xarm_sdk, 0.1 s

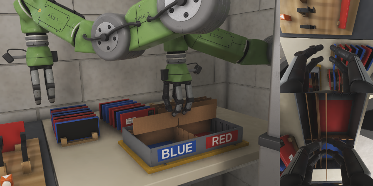R 262 -5 107, -2 0 -100, -98 19 2, 0, tips 18 -5 146, 18 7 146, -18 7 146, -18 -6 146. L 470 332 175, 0 0 -100, 98 -21 0, 16, tips 18 16 147, 18 -16 146, -18 -16 146, -18 16 146. Base. Camera -255 531 317, 78 -59 -20, -61 -79 -4
right.set_servo_cartesian([262.2, -4.9, 107.4, 178.9, -0.3, -101.2])
right.set_gripper_position(0)
right.move_thumb(18.5, -5.3, 146.1)
right.move_index(18.4, 7.2, 146.0)
right.move_middle(-18.4, 6.6, 146.0)
right.move_ring(-18.4, -6.1, 145.8)
left.set_servo_cartesian([470.1, 332.2, 175.0, -179.9, 0.1, 77.8])
left.set_gripper_position(106)
left.move_thumb(18.5, 16.2, 146.6)
left.move_index(18.4, -15.6, 146.2)
left.move_middle(-18.4, -15.6, 146.3)
left.move_ring(-18.4, 15.6, 146.2)
base.move(0.0, 0.0, 0.0)

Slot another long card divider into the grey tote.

right.set_servo_cartesian([262.1, -5.4, 101.0, 178.7, -0.3, -101.1])
right.set_gripper_position(1)
right.move_thumb(18.5, 15.7, 134.0)
right.move_index(18.4, -22.2, 127.7)
right.move_middle(-18.4, -23.4, 126.9)
right.move_ring(-18.4, 22.0, 128.7)
left.set_servo_cartesian([470.2, 332.2, 174.9, -179.9, 0.1, 77.8])
left.set_gripper_position(110)
left.move_thumb(18.4, 15.5, 145.9)
left.move_index(18.4, -15.4, 146.6)
left.move_middle(-18.4, -15.4, 146.6)
left.move_ring(-18.4, 15.4, 146.6)
base.move(0.1, 0.0, 0.0)
